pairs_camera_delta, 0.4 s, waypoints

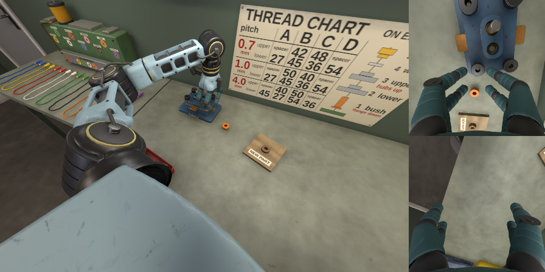R 407 177 173, -1 61 79, -4 -79 61, 112, tips 19 -66 131, 19 66 131, -19 66 131, -19 -66 131. L 22 -140 636, 0 61 79, 60 -63 49, 32, tips 19 24 131, 19 -24 132, -19 -25 131, -19 24 131. Base. Head 47 52. Camera 515, 0 -61 -79

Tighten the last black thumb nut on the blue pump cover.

R: position x=+0 y=+0 z=+0 index index_x=+0 index_y=+0 index_z=+0 middle middle_x=+0 middle_y=+0 middle_z=+0 ring ring_x=+0 ring_y=+0 ring_z=+0 | L: position x=+0 y=+7 z=+9 rotation rx=+0.1 ry=-1.8 rz=-2.4 grip=-14 thumb thumb_x=+0 thumb_y=-3 thumb_z=-1 index index_x=+0 index_y=+10 index_z=+0 middle middle_x=+0 middle_y=+8 middle_z=+0 ring ring_x=+0 ring_y=-8 ring_z=+0
